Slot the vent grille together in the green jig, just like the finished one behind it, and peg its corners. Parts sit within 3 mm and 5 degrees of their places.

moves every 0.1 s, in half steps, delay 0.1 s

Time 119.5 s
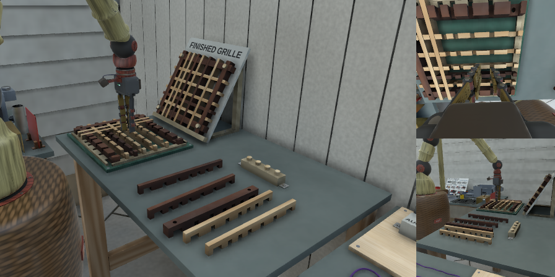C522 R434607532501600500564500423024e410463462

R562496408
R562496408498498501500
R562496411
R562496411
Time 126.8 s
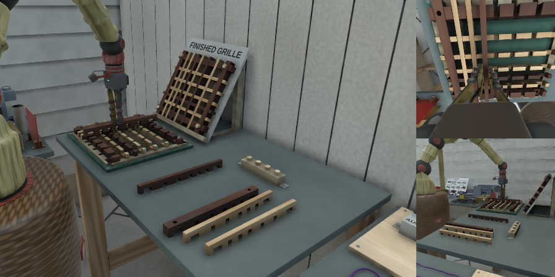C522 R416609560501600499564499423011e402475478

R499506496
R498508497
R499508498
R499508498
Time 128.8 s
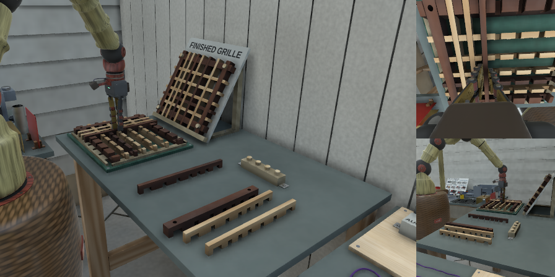C522 R416616560501600500564499423011e402479481

R498498497500500500510
R498494497500500500507
R498484497
R499474496
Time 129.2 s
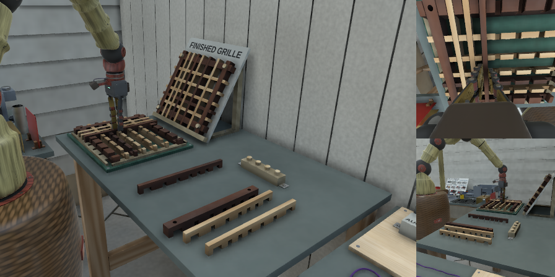C522 R416616560501600499564499423011e402478480

R509476486
R517490476
R512506479
R504512492
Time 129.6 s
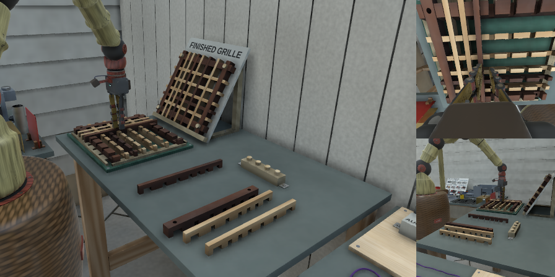C522 R418614556501600500564499423018e403476478

R499512498
R497506500
R498502497
R499502496
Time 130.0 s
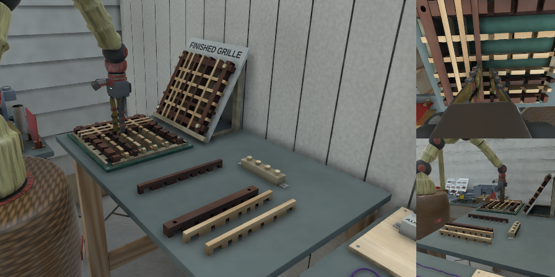C522 R418616557501600500564499423018e403477479

R499504496
R498506497
hold
hold
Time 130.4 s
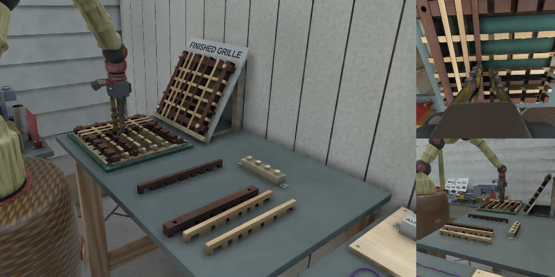C522 R418616557501600500564500423018e403478479

Re501504514
hold
hold
R501488492499500498506
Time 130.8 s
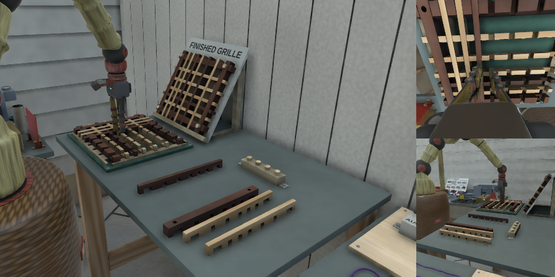C522 R418616557501600500564500423018e404477479

R508470484
R526456461
R549454435
R564466417
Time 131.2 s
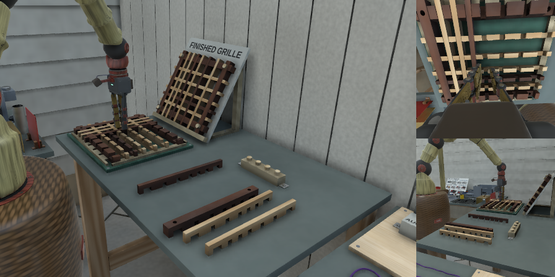C522 R424609549501600500564499423024e406470472

R567482412
R567494412
R568496414
R567496412
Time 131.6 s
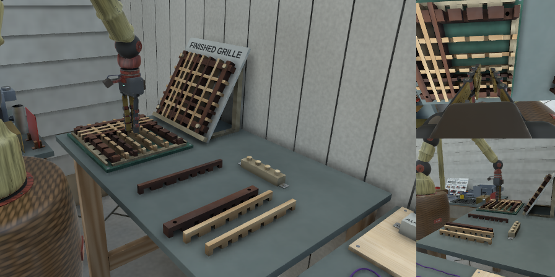C522 R439607531501600500564500423024e413463462

R569496411
R569496411
R569498411
R569496411
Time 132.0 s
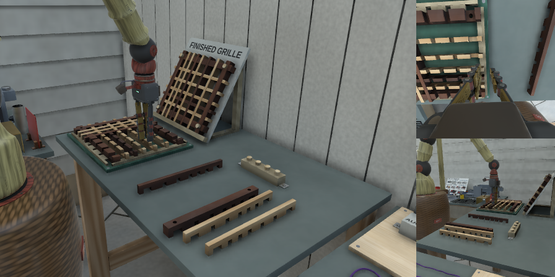C522 R454607512500600500564500423024e420459452

R570496413
R569498411
R569496411
R569496411
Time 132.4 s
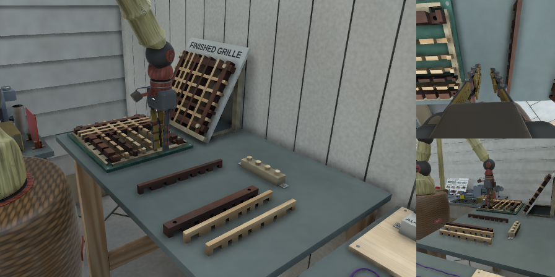C522 R469607493500600500564500423024e427457442

R570496413
R570498413
R570498413499498498500
R570496413
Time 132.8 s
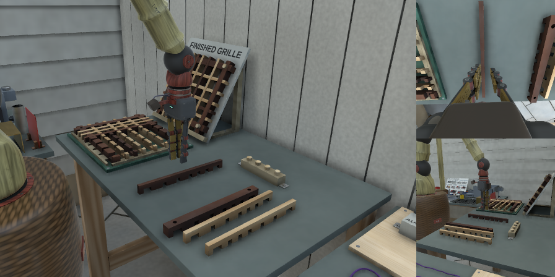C522 R484607475500600500564500423024e434456433

R569496411
R569496411
R570498413
R570498413
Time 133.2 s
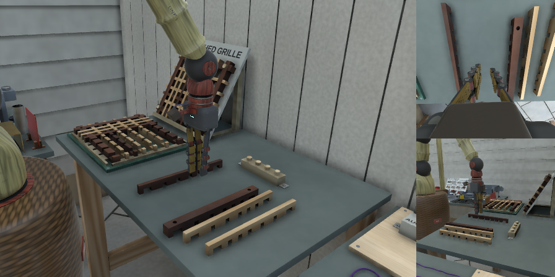C522 R499607456500600500564500423024e441457425

R572496411
R572496411
R570500413
R568506414
